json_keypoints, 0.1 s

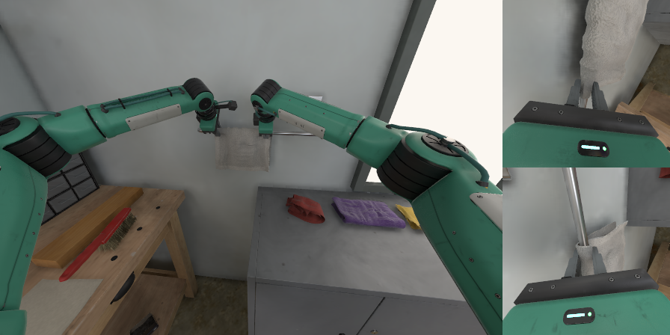R 811 73 1200, 70 4 -71, -71 -6 -70, 22. L 794 271 1204, 70 4 -71, -71 -4 -71, 21. Base. Head 10 28. Camera 149 18 1399, 87 15 -48, 17 -98 0
{"right": {"points": [726.5, 67.9, 1285.6, 825.7, 74.3, 1215.2, 796.1, 71.9, 1185.7]}, "left": {"points": [709.9, 267.1, 1288.7, 779.8, 270.6, 1189.1, 809.1, 272.2, 1218.3]}, "base": [0.0, 0.0, 0.000], "head": [0.174, 0.489]}

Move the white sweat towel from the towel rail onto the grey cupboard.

{"right": {"points": [720.8, 67.9, 1291.9, 819.5, 74.2, 1221.1, 791.8, 72.1, 1193.3]}, "left": {"points": [703.3, 267.2, 1294.0, 774.3, 270.5, 1195.4, 801.9, 272.0, 1223.0]}, "base": [0.0, 0.1, 0.000]}
